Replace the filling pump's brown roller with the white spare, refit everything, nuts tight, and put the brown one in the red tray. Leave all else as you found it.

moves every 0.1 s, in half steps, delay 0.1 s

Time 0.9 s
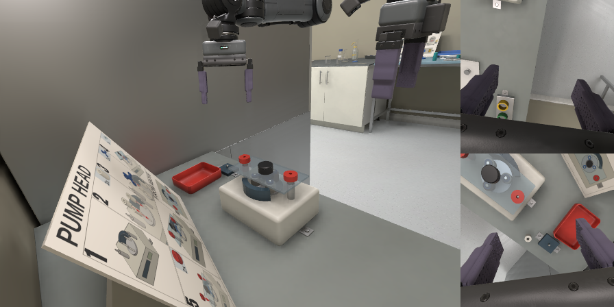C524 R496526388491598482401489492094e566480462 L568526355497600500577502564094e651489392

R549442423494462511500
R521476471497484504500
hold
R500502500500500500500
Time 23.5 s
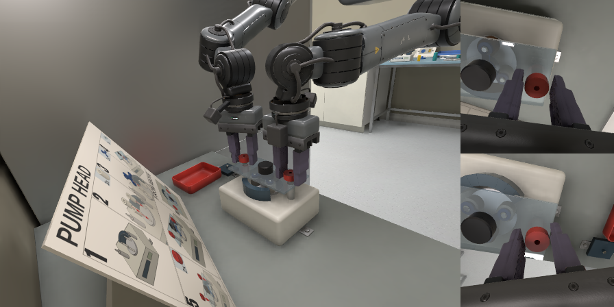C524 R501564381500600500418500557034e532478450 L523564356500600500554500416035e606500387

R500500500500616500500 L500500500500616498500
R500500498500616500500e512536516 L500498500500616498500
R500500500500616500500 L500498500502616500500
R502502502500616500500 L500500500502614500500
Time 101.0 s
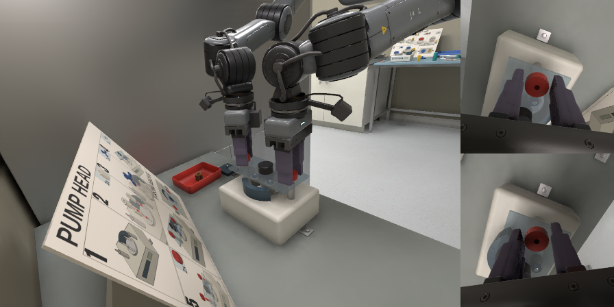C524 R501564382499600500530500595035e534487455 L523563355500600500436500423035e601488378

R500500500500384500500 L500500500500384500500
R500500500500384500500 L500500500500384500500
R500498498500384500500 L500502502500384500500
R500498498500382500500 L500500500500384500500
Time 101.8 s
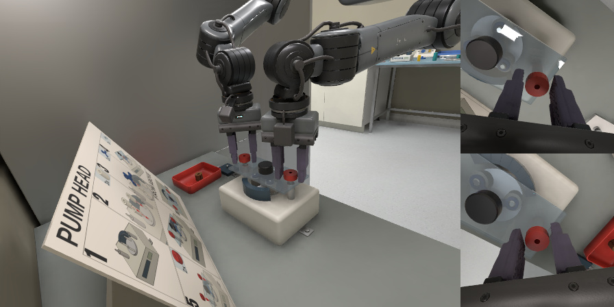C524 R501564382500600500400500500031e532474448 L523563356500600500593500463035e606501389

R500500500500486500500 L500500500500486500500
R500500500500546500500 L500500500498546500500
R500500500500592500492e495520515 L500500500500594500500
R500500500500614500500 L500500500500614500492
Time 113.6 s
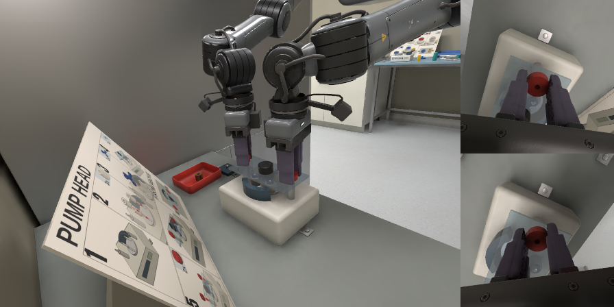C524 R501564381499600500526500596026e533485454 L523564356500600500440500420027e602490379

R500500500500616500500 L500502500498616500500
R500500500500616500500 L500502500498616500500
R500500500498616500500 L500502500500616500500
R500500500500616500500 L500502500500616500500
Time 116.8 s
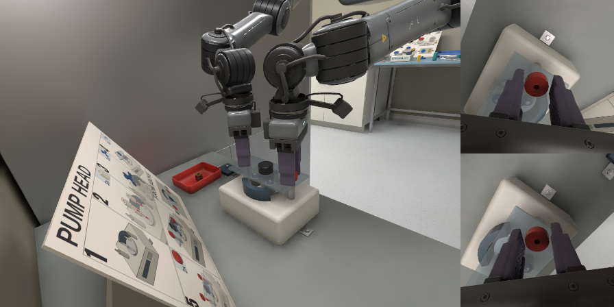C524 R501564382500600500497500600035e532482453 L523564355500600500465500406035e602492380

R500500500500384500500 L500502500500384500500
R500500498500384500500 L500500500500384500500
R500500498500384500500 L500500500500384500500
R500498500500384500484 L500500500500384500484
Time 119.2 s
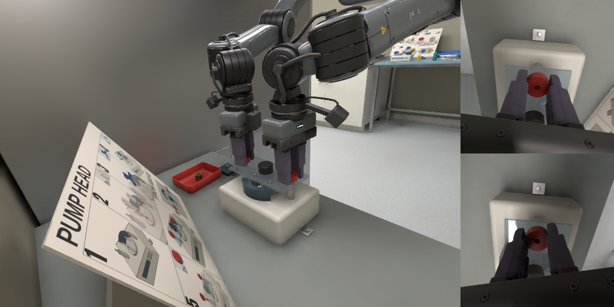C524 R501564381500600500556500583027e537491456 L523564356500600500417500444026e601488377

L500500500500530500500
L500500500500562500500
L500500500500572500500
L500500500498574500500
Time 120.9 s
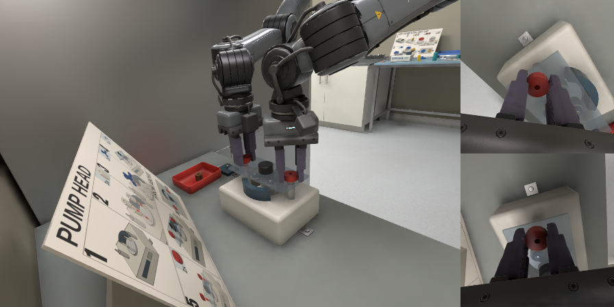C524 R501564381500600500586500551027e539494457 L523564356500600500401500513026e597481375

R500500500500574500500
R500500500500572500500
R500500500500572500500
R500500500500574500500
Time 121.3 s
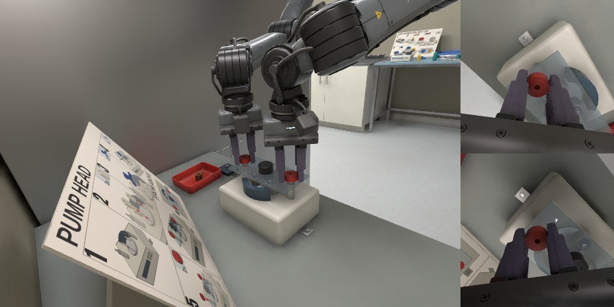C524 R501564381500600500600500505027e543498458 L523564356500600500401500512026e597481375

R500500500500570500500
R500500500500554500500
R500500500500536500500
R500500500500528500500
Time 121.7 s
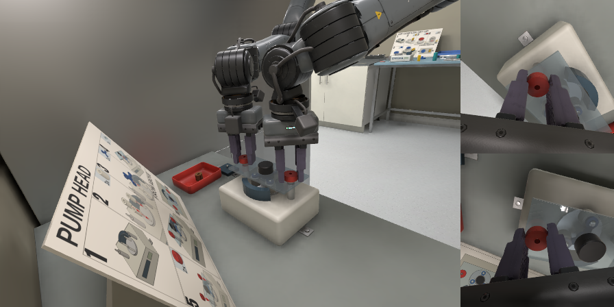C524 R501564381500600500589500454027e546500458 L523564356500600500401500512026e597481375

R500500500500490500500
hold
R500500500500492500500
hold
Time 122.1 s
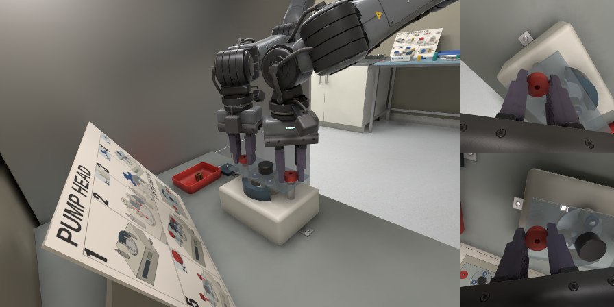C524 R501564381500600500589500455026e547500458 L523564356500600500401500512026e597481375

hold
R500500500500526500500 L500500500500528500500
R500500500500554500500 L500500500500554500500
R500500500500566500500 L500500500500566500500
R500500500500564500500 L500500500500564500500
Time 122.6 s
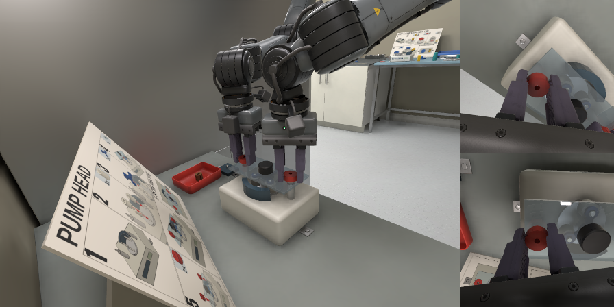C524 R501564381500600500580500440027e547501458 L523564356500600500405500530026e597480375

R500500500500540500500 L500500502500540500500
L500500500500516500500
hold
R500500500500502500500
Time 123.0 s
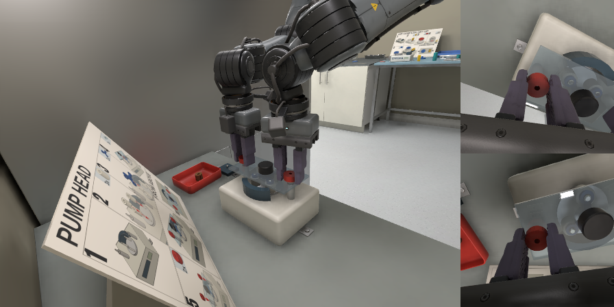C524 R501564381500600500559500419027e549501458 L523564355500600500418500557027e596478375

R500500500500506500500 L500500500500506500500
R500500500500528500500 L500500500500528500500
R500500500500552500500 L500500502500552500500
R500500500500562500500 L502500502500562500500
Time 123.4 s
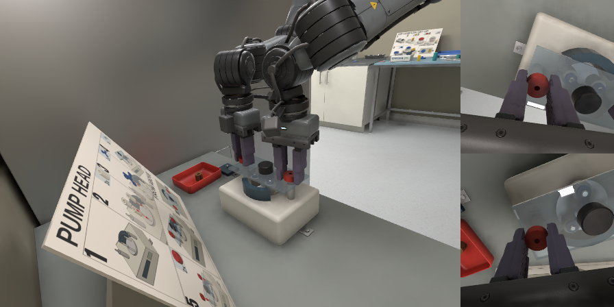C524 R501564381500600500547500412027e549501458 L523564355500600500427500568027e595478375

R500500500500562500500 L500500500500560500500
R500500500498542500500 L500500500500542500500
hold
R502500500500504500500
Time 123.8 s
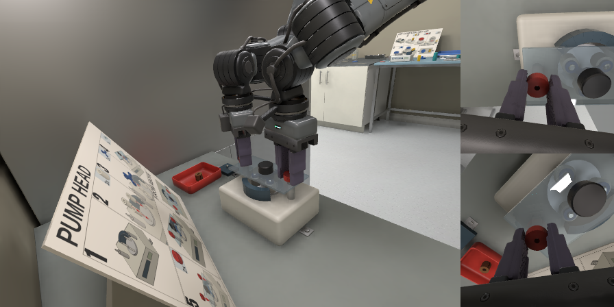C524 R501564381500600499514499401027e550501457 L523564356500600500454500589027e594476375

hold
R502500500500502500511 L500500500500502500511
hold
hold
hold
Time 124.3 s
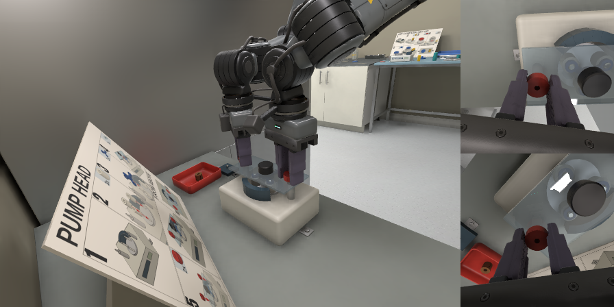C524 R501564381500600499514500401035e550501457 L523564356500600500454500589028e594476375

hold
hold
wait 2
R498494500 L500492500
R498486500 L500484500
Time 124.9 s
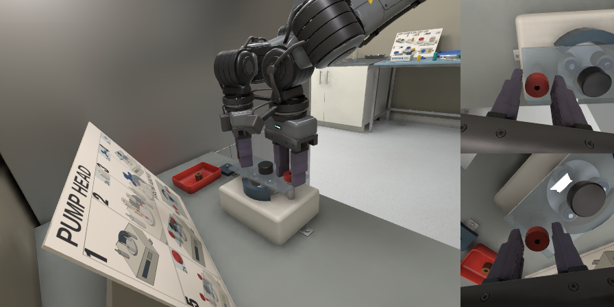C524 R501564381500600499513499401038e550502457 L523564356500600500455500589038e594476375

R498470502498500502500 L503472496498500502500
R499460508495500505500 L505462495495500505500
R494458521492500511500 L514460486490500511500
R490458533487502516500 L523464482485500516500
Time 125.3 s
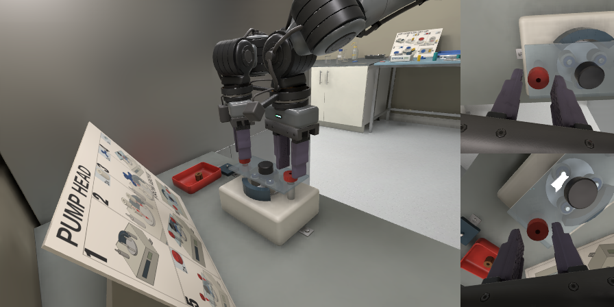C524 R500558382498600497513498401038e551504459 L523558355498600498455501589038e597478372

R489462539482502521500 L531470475482500521500
R489466543480500525500 L533472471480500525500
R488466545480500525500 L533474473480500525500
R489468541480500523500 L528474476482500523500
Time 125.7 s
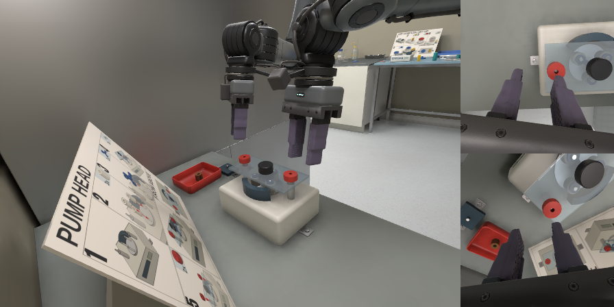C524 R498550389485598487513489402038e554514474 L528551350485598487455505589038e614491363

R491476531485498518500 L521480483487500518500
R495484519492498511500 L514488488492500511500
R497492508497500506500 L505494493495500505500
hold
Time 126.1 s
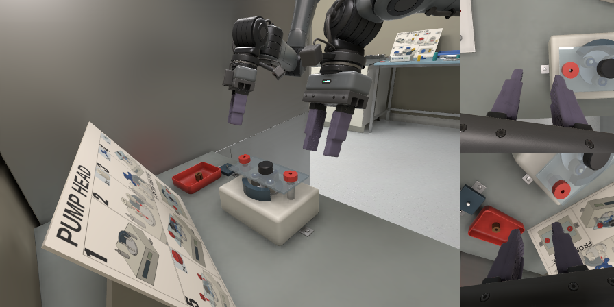C524 R497544397471592474517479404038e556520486 L534547346470592475454509588038e628497359

hold
hold
hold
hold
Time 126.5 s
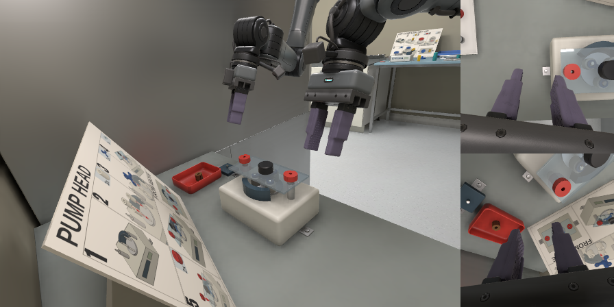C524 R496544397469591474517478404038e555520487 L534546345469591474453509588038e629497359

hold
hold
hold
hold
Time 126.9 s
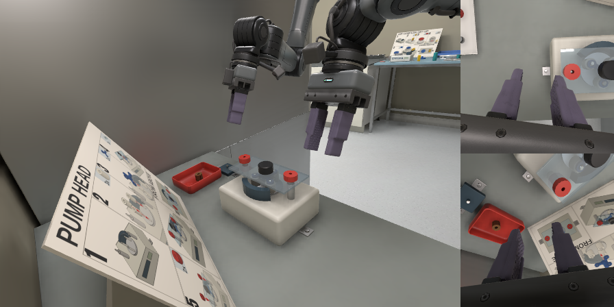C524 R496544397469592474517478404038e555520487 L534546345469591474453509588038e629497359

done
